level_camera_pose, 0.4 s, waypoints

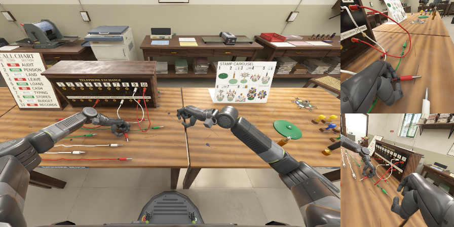R 52 455 364, -53 85 2, -54 -36 76, 7, tips 18 31 106, 18 63 108, 7 44 74, -10 40 66, -21 39 59. L -284 612 389, 34 86 -38, -75 0 -66, 6, tips 17 -32 106, 18 -62 108, 6 -43 74, -10 -41 66, -21 -39 59. Base. Head 0 46. Camera 609, 0 73 68, 100 0 0
R513614341447585502446464576007t500500500i500500500m500500500r500500500l500500500 L429653347534586462425500434006t500500500i500500500m500500500r500500500l500500500 B500500500 E500500

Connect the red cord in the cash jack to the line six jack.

R513614341447585502446465576007l500500499 L431654347525585455413500451004t500498500i500503500m500500501r501500501
